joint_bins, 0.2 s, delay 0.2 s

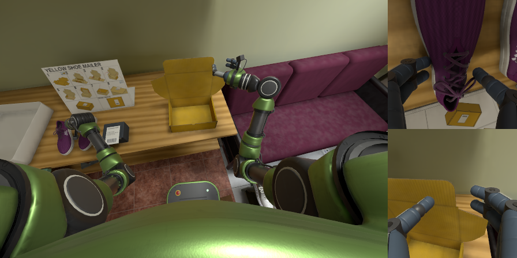R joints 13 13 130 69 -85 62, 640 -173 376, 94 28 -20, 29 -96 0, 52, tips 0 -35 145, 12 34 146, -12 34 147. L joints 36 17 88 -41 -59 -115, 548 640 42, 26 31 -92, -1 95 31, 61, tips 0 39 145, 12 -38 145, -12 -42 147. Torso joints 588. Base. Camera 122 -7 776, 45 -3 -89, -8 -100 0

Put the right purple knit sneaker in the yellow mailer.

128 128 128 128 128 128 106 128 128 128 128 128 128 128 128 128 128 128 128 128 128 128 85 128 128 128 128 128 128 128 128 128 128 128 128 128
